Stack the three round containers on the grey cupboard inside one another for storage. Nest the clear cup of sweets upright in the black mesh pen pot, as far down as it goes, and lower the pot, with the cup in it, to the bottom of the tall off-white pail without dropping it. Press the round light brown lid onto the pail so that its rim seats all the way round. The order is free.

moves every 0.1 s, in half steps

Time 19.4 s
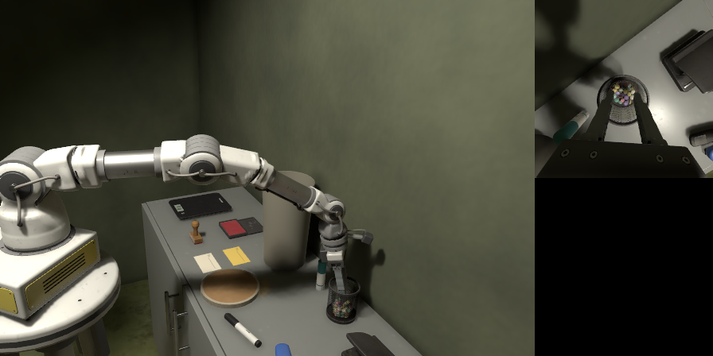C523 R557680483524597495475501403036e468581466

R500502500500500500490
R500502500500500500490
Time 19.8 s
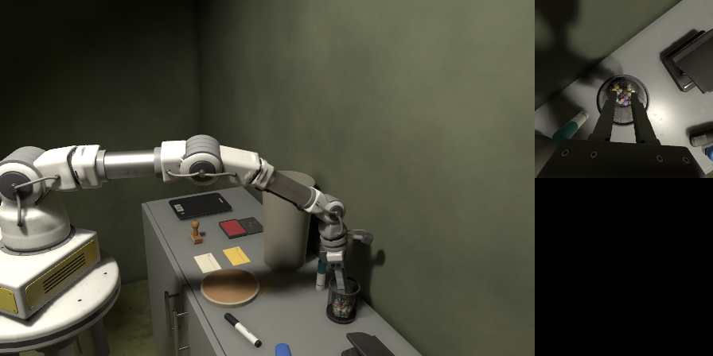C523 R557680483524597494475501403020e468581466

hold
hold
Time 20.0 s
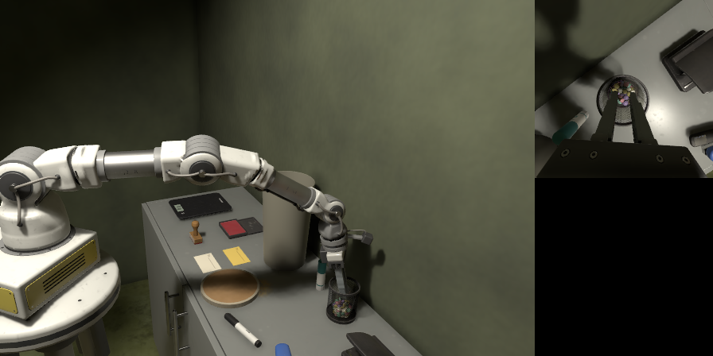C523 R557680483524597494475501403020e468581466

R496486501
R491470502
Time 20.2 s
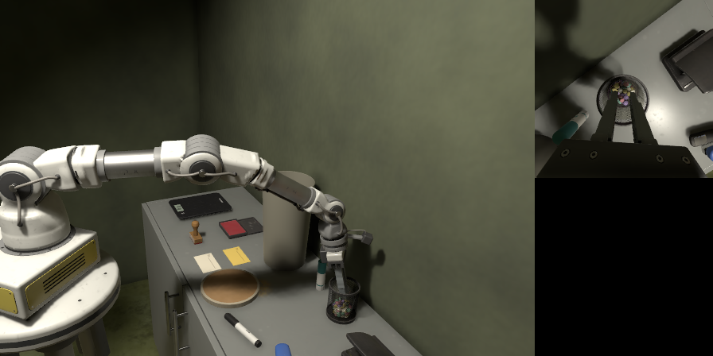C523 R557679483524597494475501403020e468580466

R488452499499500502500
R486446492499500502507
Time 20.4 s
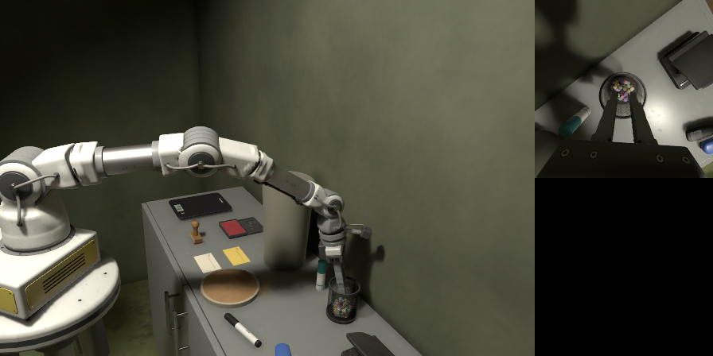C523 R556675483524597494475500403020e467575465

R486456477501498504500
R488474461500498506500
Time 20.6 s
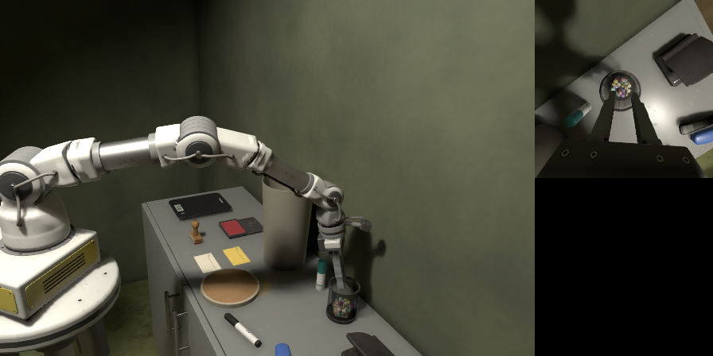C523 R554669481523597494476500403027e466569464

R492492462500500506500
R497496474501500504500
